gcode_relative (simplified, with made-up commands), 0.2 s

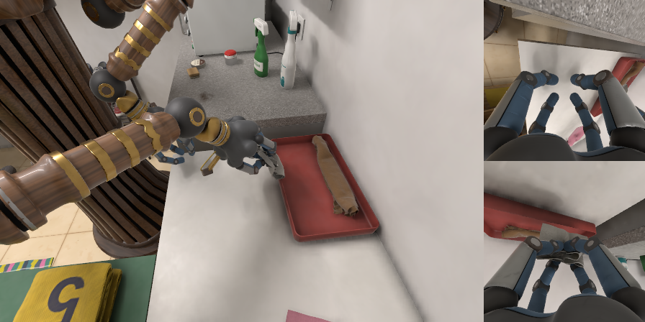R 720 -1 951, 44 52 -73, -20 85 48, 11, tips 0 -16 177, 13 -2 176, -1 15 176, -14 1 176. L 448 -15 897, 47 17 -87, 11 96 25, 41, tips 0 31 179, 30 0 179, 0 -30 179, -31 0 179. Base. Camera 834 -444 1419, -26 62 -74, 94 33 -5

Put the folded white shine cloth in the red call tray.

T1 G91 G1 X13.7 Y17.1 Z0.8 A0.5 B-0.2 C2.7 S0.0
T1 M100 (thumb) 0.0 0.7 0.0
T1 M100 (index) 0.1 0.0 -0.9
T1 M100 (middle) 0.0 0.0 -0.9
T2 G91 G1 X0.0 Y0.0 Z0.0 A0.0 B0.0 C0.0 S41.6
